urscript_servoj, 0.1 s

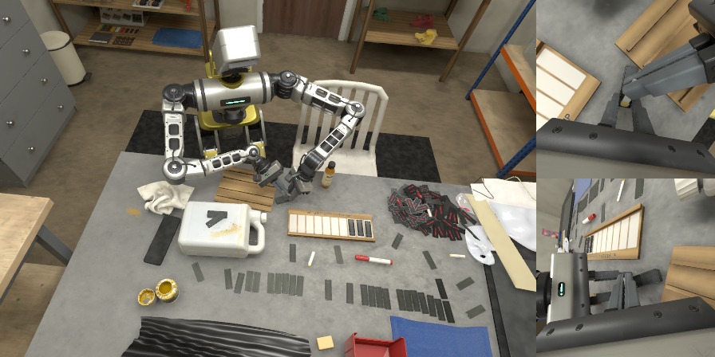R joints 72 12 -95 113 22 -65 122, 412 132 761, 58 53 -61, 6 -78 -62, 1. L joints 76 56 -86 111 -89 68 -32, 413 161 729, 3 -35 -94, -100 -8 0, 23. Torso joints 241. Base. Camera 1090 -158 1848, -56 18 -81, 25 97 4
servoj([1.2593, 0.2085, -1.6589, 1.9653, 0.3889, -1.1417, 2.1369]) # right
rq_move(252) # right
servoj([1.3258, 0.9775, -1.5073, 1.9411, -1.5619, 1.1848, -0.5664]) # left
rq_move(202) # left
set_torso([0.241])
set_base([0.000, 0.000, 0.0000])

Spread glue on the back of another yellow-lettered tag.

servoj([1.2535, 0.2634, -1.6603, 2.0008, 0.3916, -1.1264, 2.1232]) # right
rq_move(254) # right
servoj([1.3248, 0.9747, -1.5078, 1.9363, -1.5594, 1.1853, -0.5677]) # left
rq_move(255) # left
set_base([0.000, 0.000, -0.0001])
